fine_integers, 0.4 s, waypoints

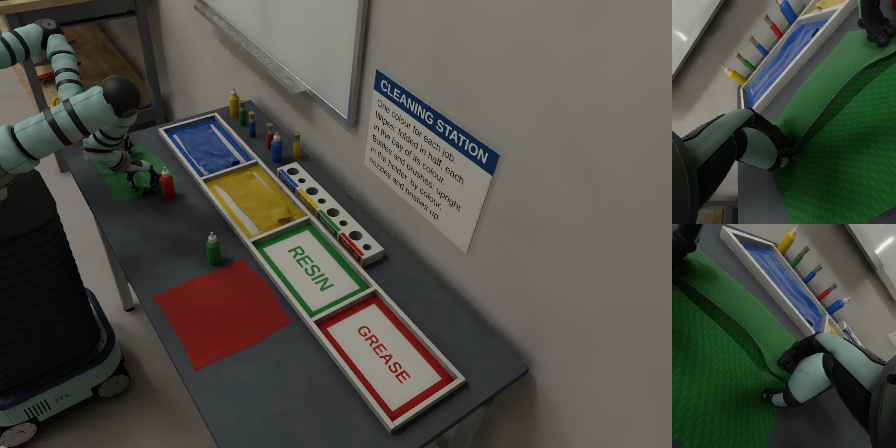R 441 -96 9, 0 0 -100, 100 -1 0, 37, tips 13 14 104, 17 62 105, 4 64 105. L 445 84 9, 1 0 -100, -100 1 -1, 0, tips 10 -35 104, 18 -43 106, 3 -48 105. Base. Camera 95 -1402 1066, 47 56 -68, 80 -60 7
44121,-9564,906,-22340,-22062,-76,3661,1272,1414,10432,1729,6232,10512,376,6437,10470,44454,8371,866,-22049,22364,-124,0,950,-3456,10363,1773,-4331,10564,339,-4845,10499,0,0,0

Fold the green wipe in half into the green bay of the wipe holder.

44132,-9563,892,-22441,-22037,-76,2436,1275,2045,10434,1727,5543,10513,378,5780,10470,44403,8349,676,-22058,22330,-15,0,1232,-3403,10451,1769,-4106,10419,341,-4812,10490,-5,24,-1
